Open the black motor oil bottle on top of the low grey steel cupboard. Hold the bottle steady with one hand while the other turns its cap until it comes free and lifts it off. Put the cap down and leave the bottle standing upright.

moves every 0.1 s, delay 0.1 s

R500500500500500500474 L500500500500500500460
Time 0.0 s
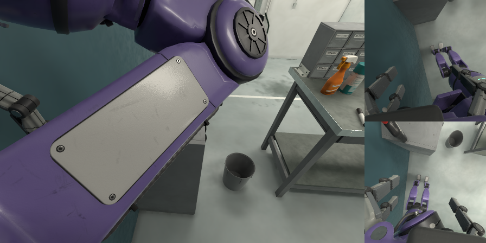C544 R511533325500600500600500492128e589494303 L443542284500600500600500492128e514521306

R504499505e502497497 L500500500500509500460e500500500
R511497512e505496495 L500500500500522500460e499501501
R523497519e513498492 L500500500500536500500e499501501
R536500525e520501488 L501500500500547500500e500501501
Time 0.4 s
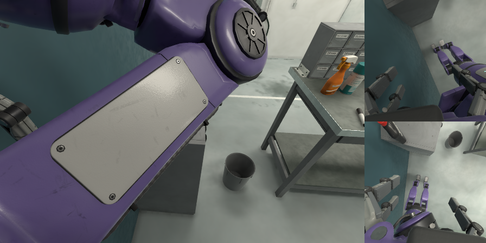C544 R515532329500600500600500492122e590494302 L443542284500600500595500468127e514521306

R539509524502496503500e529510486 L501500500500552500460e500500500
R532520518504489509500 L501500500500553500464e500500500
R524528514505486512500 L500500500500554500500e500501500
R519531512506486512500 L500500500500554500500e500501500
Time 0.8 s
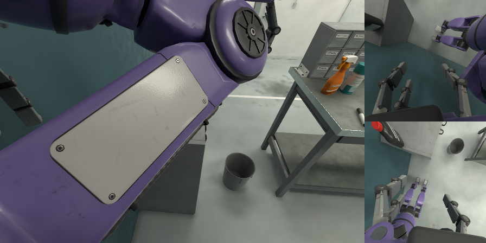C544 R530538338491600503600509503102e602498296 L443542284500600500543500410086e514521306

R513531512507486512500e531532484 L497501505500554500500e499501501
R509534511508486512500e527534485 L492505514500554501500e498502502
R505535511508487512500 L487508526501554501500e498500502
R501534510508489511500 L484511537501554500500e498498501
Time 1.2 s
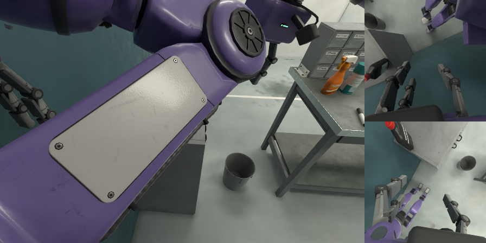C544 R535552343471595509593526526102e616512289 L441544288500600500462500408071e514521306

R496535509509490511500 L484513543501550500500e497499501
R492536508510490511500 L486514544502544501500e497502502
R489538508510490510500 L491513544502540501500e499504503
R486537508510491509500 L496512544502539501500e499503502
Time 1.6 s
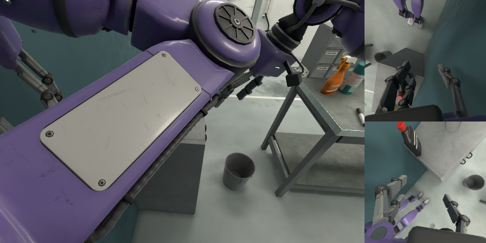C544 R533569348454587516582535545102e624524283 L435550307500600500409500458071e512521308

R482536508510493509500 L499512544502539501500e500503500
R478535508511494509500 L501512544503539501500
R474536508511495508500 L504512543503539501500
R500500500500500500500 L500500500500500500500
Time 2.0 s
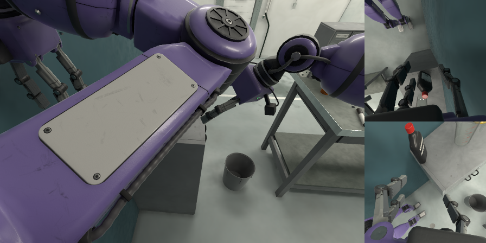C544 R524585351441577523571537560102e625537282 L435555327500600501401500517071e512523308

hold
hold
R499504497
hold
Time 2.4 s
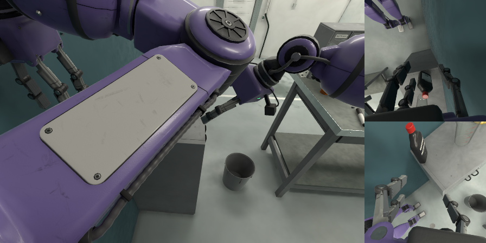C544 R526583351442578522572537559102e625537283 L435555324501600501400500510071e511523309

hold
R494505502502500501500 L501500510497506498500e497491501
R483512503506499501500 L502499525494516495500e489486506
R471522508509497502500 L505503544492527493500e482490512
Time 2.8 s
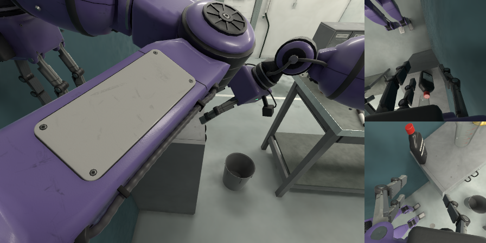C544 R524584352442577524572536560102e625538283 L435554328503600498401503517071e511522309

R461530514512496504500 L509510559491537492500e478496515
R456534516513496504500 L515517562493542493500e482495511
R455533515513497504500 L520520556498544494500e489496506
R455532513513498503500 L523523548503544495500e496498502
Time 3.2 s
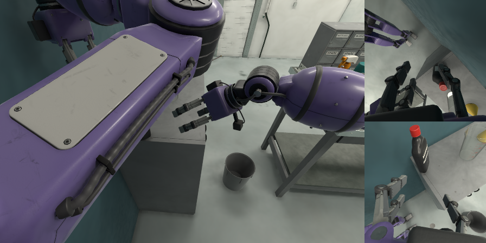C544 R507597357436570533567528569102e618549289 L440560352507598481427518566071e503518314

R454533512512499502500 L524526543506544496500e501504500
R452533514512501500500 L523527541508545497500e505503497
R500500501500500500500 L500500501500500500500e500500500
R521485494
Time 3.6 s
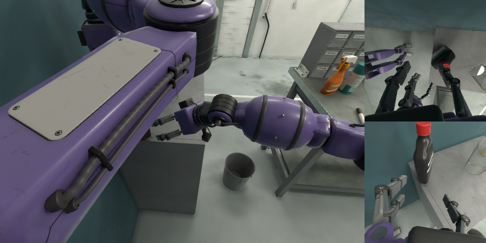C544 R487612361434563541565519574102e603566297 L450570369502599483478517596071e502519314

hold
R499505496
L498502502
R500500503
